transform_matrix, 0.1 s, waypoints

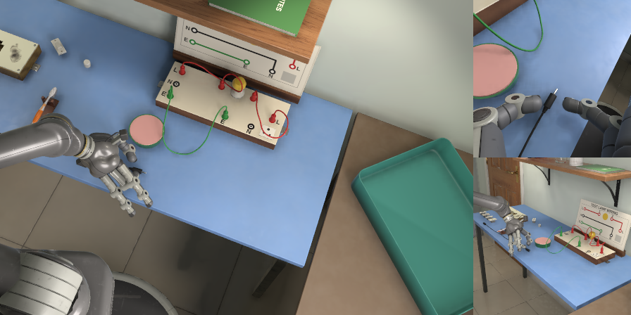R 463 -113 31, 8 -63 -77, -97 -24 10, 30, tips 0 -27 158, 30 125 157, 0 26 160, -30 125 157. Base. Camera -126 -244 1410, 42 -9 -90, 1 -99 11
matrix: 0.249 -0.966 0.076 0.463 -0.738 -0.240 -0.630 -0.113 0.627 0.101 -0.772 0.031; gripper: 0.030; thumb: 0.000 -0.027 0.158; index: 0.030 0.125 0.157; middle: 0.000 0.026 0.160; ring: -0.030 0.125 0.157
base: 0.000 0.000 0.000

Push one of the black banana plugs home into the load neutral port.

matrix: 0.245 -0.967 0.066 0.463 -0.738 -0.230 -0.634 -0.113 0.628 0.106 -0.771 0.022; thumb: 0.000 -0.028 0.158; index: 0.030 0.124 0.158; middle: 0.000 0.027 0.160
